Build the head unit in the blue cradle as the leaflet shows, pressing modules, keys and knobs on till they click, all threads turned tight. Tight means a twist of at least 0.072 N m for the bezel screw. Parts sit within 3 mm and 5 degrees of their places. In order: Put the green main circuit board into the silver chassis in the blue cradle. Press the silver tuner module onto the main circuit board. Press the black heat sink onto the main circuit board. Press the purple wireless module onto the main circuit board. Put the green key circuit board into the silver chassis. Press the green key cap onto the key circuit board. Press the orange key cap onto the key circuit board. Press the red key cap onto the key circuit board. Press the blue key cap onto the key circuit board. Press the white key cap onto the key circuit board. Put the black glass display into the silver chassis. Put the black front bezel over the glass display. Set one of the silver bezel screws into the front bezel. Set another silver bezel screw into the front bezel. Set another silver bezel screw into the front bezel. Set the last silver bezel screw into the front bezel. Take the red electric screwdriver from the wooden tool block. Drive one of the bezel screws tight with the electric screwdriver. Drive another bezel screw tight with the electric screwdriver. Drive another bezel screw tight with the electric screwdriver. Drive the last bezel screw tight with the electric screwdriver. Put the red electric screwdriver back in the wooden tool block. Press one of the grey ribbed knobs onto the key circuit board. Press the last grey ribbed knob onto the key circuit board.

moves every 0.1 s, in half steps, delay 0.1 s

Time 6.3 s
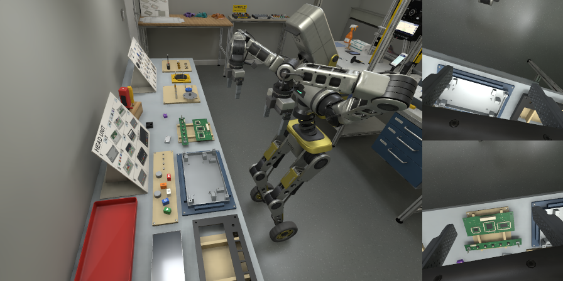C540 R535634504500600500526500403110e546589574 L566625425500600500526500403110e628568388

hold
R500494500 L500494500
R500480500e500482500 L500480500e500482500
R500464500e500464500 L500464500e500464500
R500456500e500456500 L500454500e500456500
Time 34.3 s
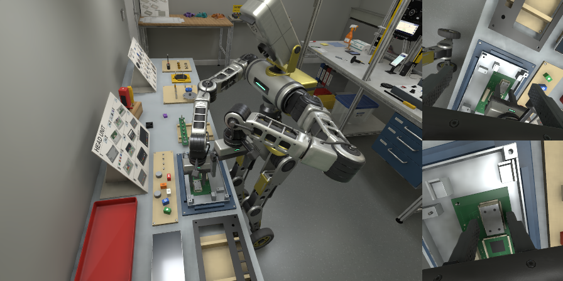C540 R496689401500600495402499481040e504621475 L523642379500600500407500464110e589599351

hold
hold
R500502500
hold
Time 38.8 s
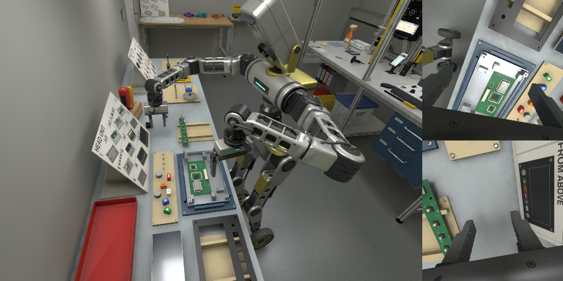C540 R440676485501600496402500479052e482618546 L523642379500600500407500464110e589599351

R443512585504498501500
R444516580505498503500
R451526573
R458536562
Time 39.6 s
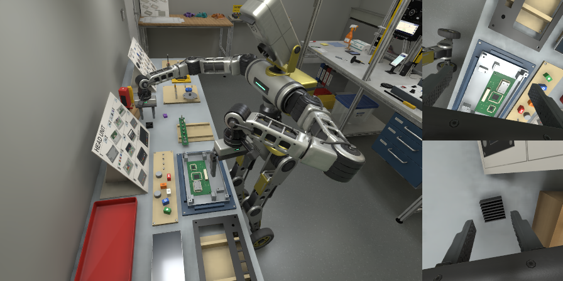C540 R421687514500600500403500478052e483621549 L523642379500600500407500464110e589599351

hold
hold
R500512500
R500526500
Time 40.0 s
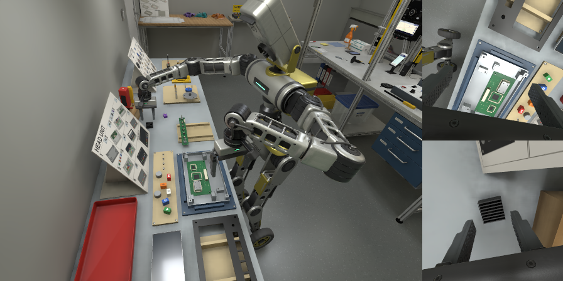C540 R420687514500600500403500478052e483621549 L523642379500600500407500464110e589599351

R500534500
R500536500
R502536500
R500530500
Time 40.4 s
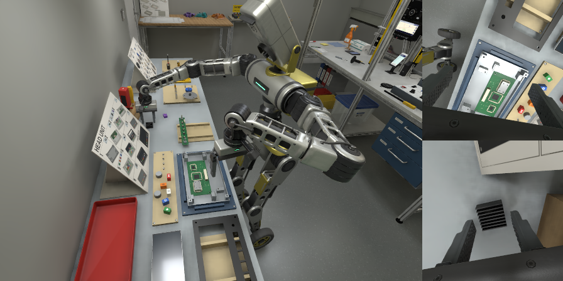C540 R420694514500600500403500478052e483624547 L523642379500600500407500464110e589599351

R500518500
hold
hold
hold
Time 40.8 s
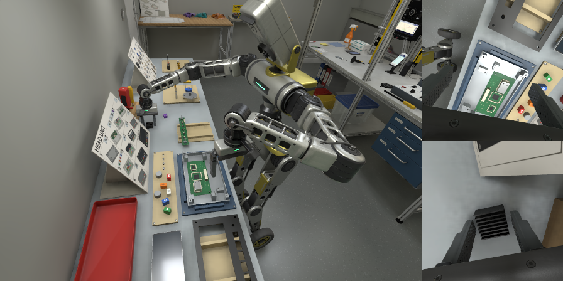C540 R421698514500600500403500478052e483626546 L523642379500600500407500464110e589599351

hold
R500500500500500500460
R500500500500500500460
R500500500500500500461
hold
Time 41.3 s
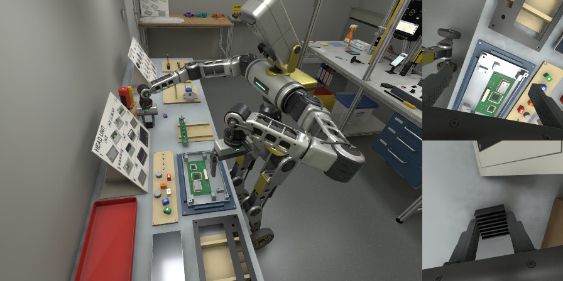C540 R421698514500600500403500478039e483626546 L523642379500600500407500464110e589599351

R501486498
R503464495
R514450482
R532446457
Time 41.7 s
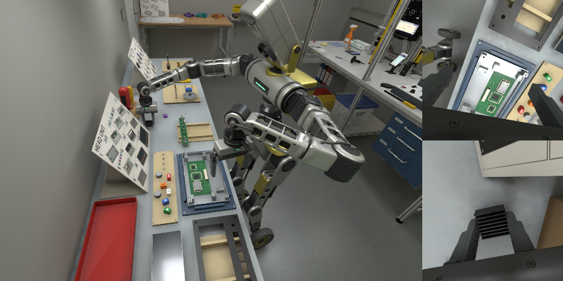C540 R421693513499600500403499478039e483625547 L523642379500600500407500464110e589599351

R548450436
R556462428501502498500
R561474422
R561482416500502498500
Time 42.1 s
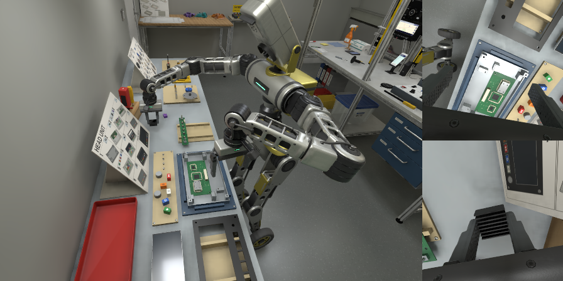C540 R432683499500600500402500478039e483621550 L523642379500600500407500464110e589599351

R563486416
R564488413
R566490413
R566490411500502500500
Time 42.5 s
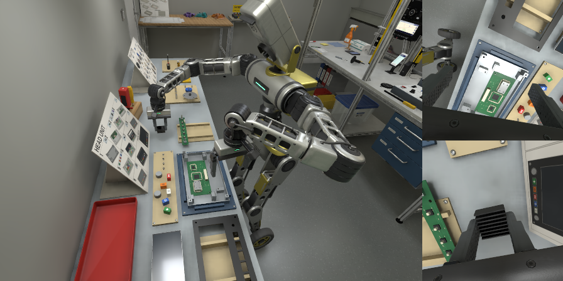C540 R446680480500600500402500479039e482621544 L523642379500600500407500464110e589599351

R564492413
R566492413
R566492411
R566490411
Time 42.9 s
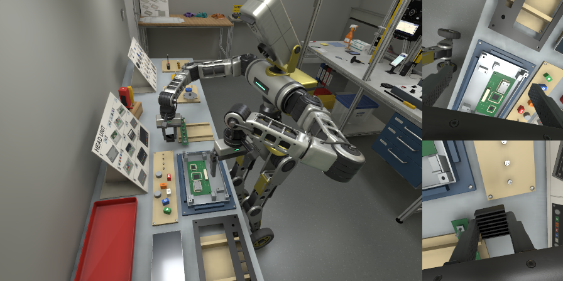C540 R463678458500600500402500480039e480622528 L523642379500600500407500464110e589599351

R564492413500502498500
R564494413
R564496413498502500500
R565498415
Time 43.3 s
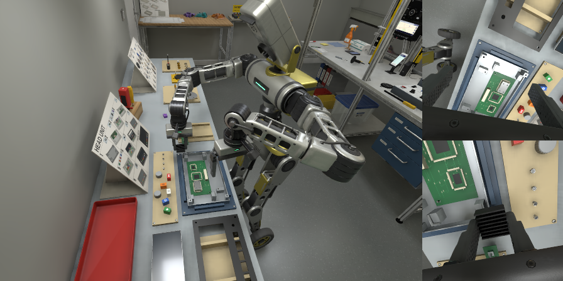C540 R475677441501600500402501481039e482622515 L523642379500600500407500464110e589599351

R562506418500502500500
R558514421
R550524431
R542536446
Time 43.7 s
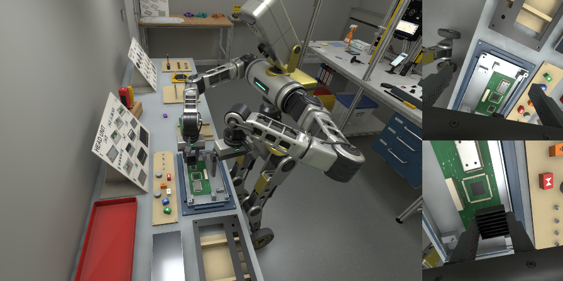C540 R489679423501600501402501482039e488623497 L523642379500600500407500464110e589599351

R528544464
R513544484
R503532497
R498514500
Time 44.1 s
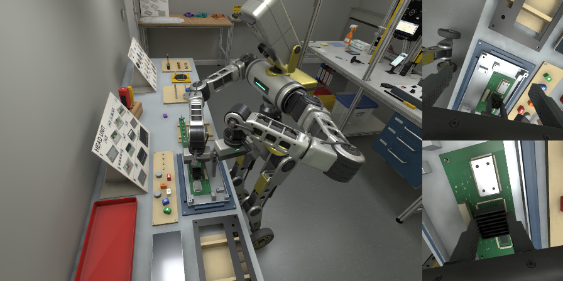C540 R494688417501600500402501482039e494627488 L523642379500600500407500464110e589599351

R500504500
hold
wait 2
R500508500
R500516500
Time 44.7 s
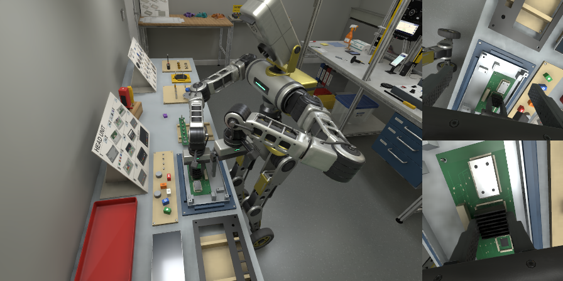C540 R494689417500600500402501482039e494628488 L523642379500600500407500464110e589599351

R500520500498500500500
R500516500
R500510500
hold
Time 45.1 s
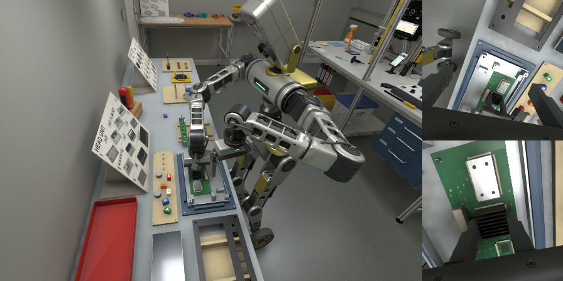C540 R494693417500600499402500482039e494629489 L523642379500600500407500464110e589599351

hold
R500512500
R500518500
R500524500
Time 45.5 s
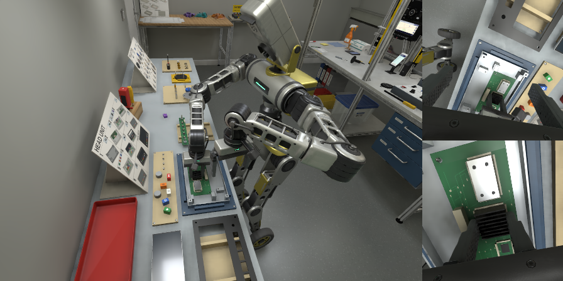C540 R494693416500600499402500482039e495629488 L523642380500600500407500464110e589599351

R500528500
R500528500
R498524500
R499512502
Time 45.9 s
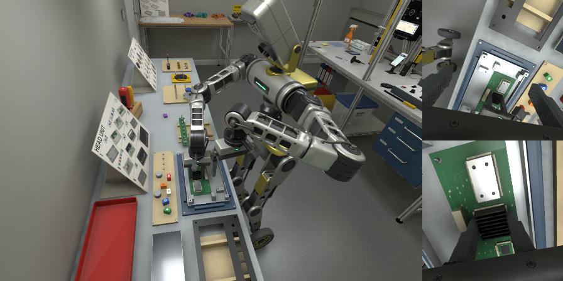C540 R494694416500600499402500482039e495630488 L524642380500600500407499464110e589599351

R499502502
R500498500
hold
hold
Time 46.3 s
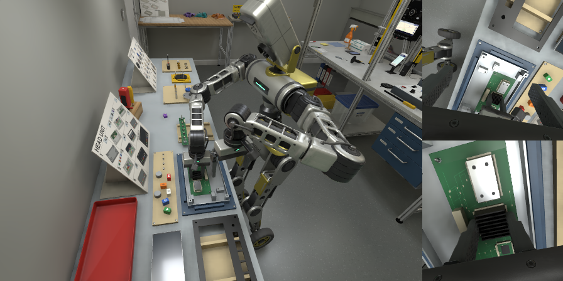C540 R494693416500600499402500482039e495630488 L523642379500600500407500464110e589599351

hold
R500500500500500500510
R500500500500500500506
R499496502
R499478502
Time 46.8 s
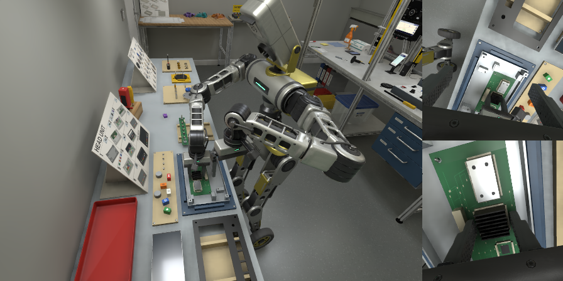C540 R494693416500600499402500482045e495630488 L523642379500600500407500464110e589599351

R498456507
R487446528
R475446554
R467458574502498500500
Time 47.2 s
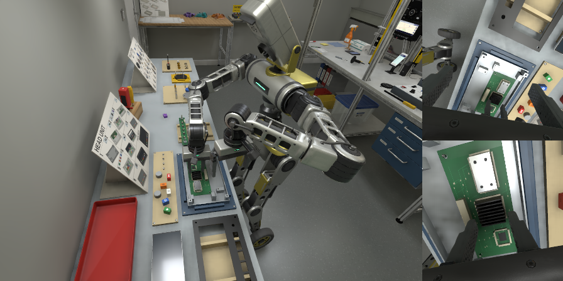C540 R493685419500600499402500482045e491626492 L523642379500600500407500464110e589599351

R464472584502496500500
R461484589500494500500
R460490593500492500500
R458494595502494500500
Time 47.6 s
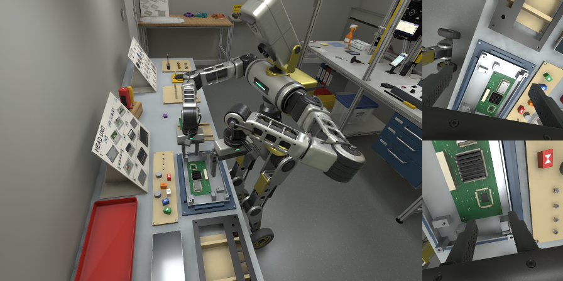C540 R485678437500600499402499480045e483623510 L523642379500600500407500464110e589599351

R458498595502494500500
R456500596502494500500
R457502598501496498500
R457502598500496498500
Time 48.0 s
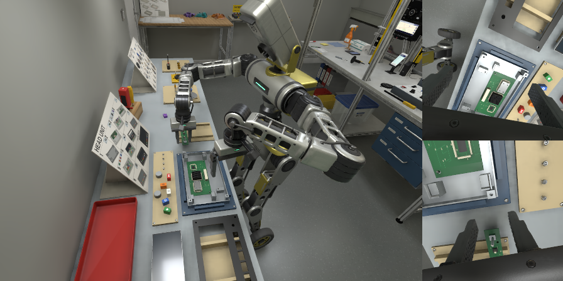C540 R475677458500600500403499475045e480621531 L523642379500600500407500464110e589599351

R459500597500494500500
R459500597
R457500598502496500500
R457500598502494500500
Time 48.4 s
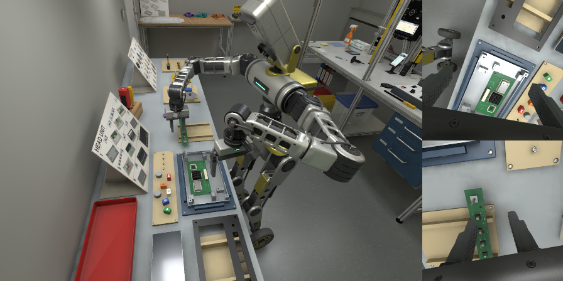C540 R466677480500600499404500471045e483620551 L523642379500600500407500464110e589599351

R456500596500494500500
R456500596500494500500
R457500598
R457502598500496500500
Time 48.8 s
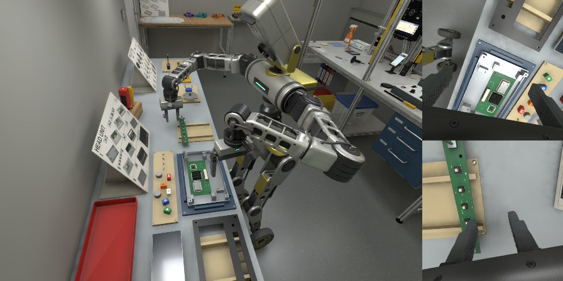C540 R455677505500600499406500467045e491617569 L523642379500600500407500464110e589599351

R456504596500494500500
R458506595502492501500
R460510593502492501500
R462520584
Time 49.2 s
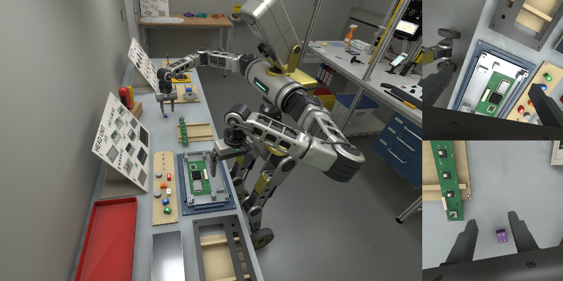C540 R447678524500600500407500463045e496616576 L523642379500600500407500464110e589599351

R466530575500498500500
R478536551
R488536526
R496522509
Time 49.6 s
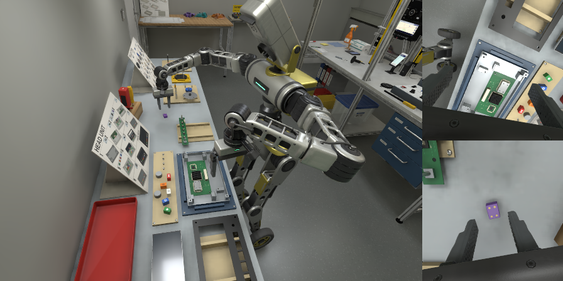C540 R440684539500600500408500461045e499617579 L523642379500600500407500464110e589599351

hold
R500500500
hold
R500502498500500500489
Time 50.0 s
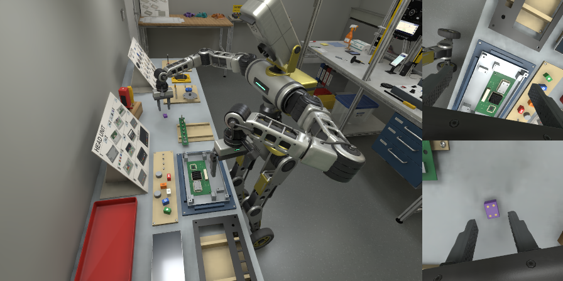C540 R439687541500600500408500461045e499618578 L523642379500600500407500464110e589599351

R500514500
R502528501
R502534500
R500536500
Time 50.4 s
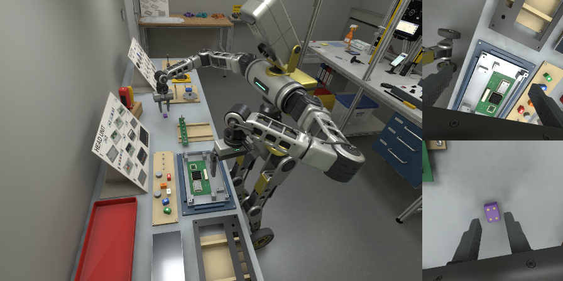C540 R439691541500600500408500460034e499619578 L523642379500600500407500464110e589599351

R500534500e497502495
R500530500
R498516500
hold
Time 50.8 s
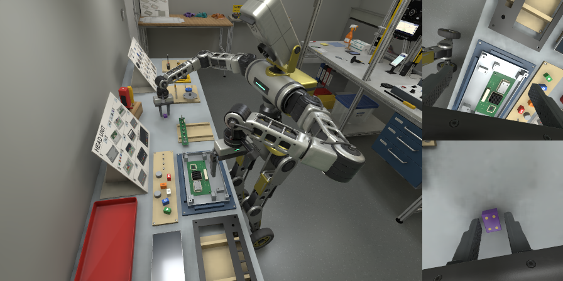C540 R439698541500600500408500460034e498620576 L523642379500600500407500464110e589599351

hold
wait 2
R500500500500502500466
hold
hold
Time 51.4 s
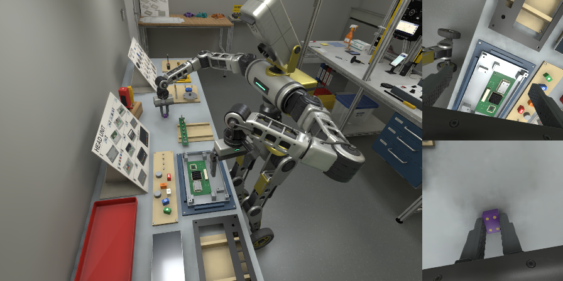C540 R439698541500600500408500461021e498621576 L523642379500600500407500464110e589599351

hold
R501488498
R504466493
R511448477
R521444451
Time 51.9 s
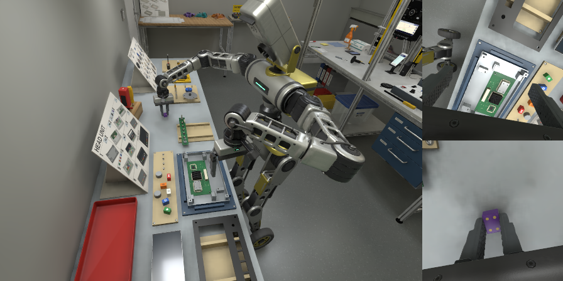C540 R440695540500600500408500461021e498619577 L523642379500600500407500464110e589599351

R532452430
R537464418500502500500
R541474411500506500500
R542480407500508498500
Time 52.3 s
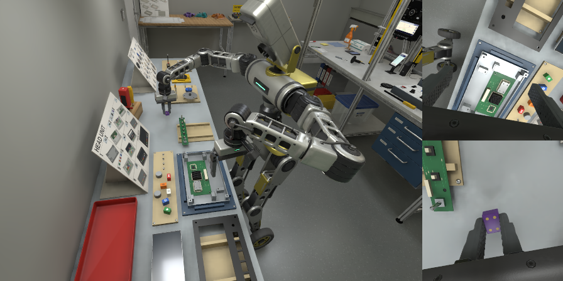C540 R446684526499600500408500462021e497617576 L523642379500600500407500464110e589599351

R544484404500508498500
R543488402500508500500
R545490402500506500500
R544492400500506500500
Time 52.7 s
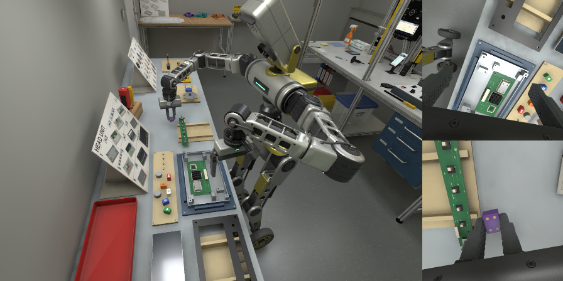C540 R455680505500600500405500468021e491619567 L523642379500600500407500464110e589599351

R544492400500506500500e468502432
R544492400498506500500
R545492402498506500500
R545492402500506500500
